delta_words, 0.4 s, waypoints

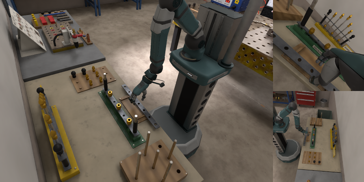R 53 789 743, 0 100 1, -86 0 -51, 48, tips 15 15 124, 24 78 125, 6 78 125. Base. Camera 837, 4 69 72, 100 -5 0

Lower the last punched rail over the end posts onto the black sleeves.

R right 5 down 4 near 2 tipaway 0 open 1t500499500i500500500m500501500 B500500500
